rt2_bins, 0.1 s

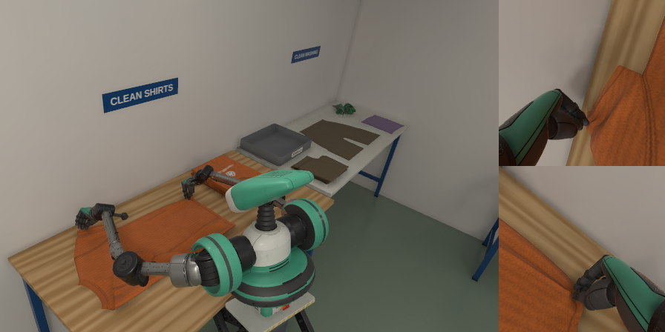R 749 -78 825, 0 1 -100, 97 23 0, 0, tips 15 37 125, 22 51 126, 6 49 126, -12 47 122, -28 49 109. L 736 434 841, 16 45 -88, -97 22 -6, 0, tips 12 -57 119, 19 -49 124, 2 -49 125, -12 -47 122, -28 -49 110. Base. Camera -589 691 1964, 65 -57 -51, -60 -79 11

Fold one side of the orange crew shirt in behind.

0 127 128 130 128 128 128 254 128 128 128 128 128 128 128 128 128 128 128 128 128 128 128 125 127 133 128 128 128 255 128 128 128 128 128 128 128 128 128 128 128 128 128 128 128 128 128 128
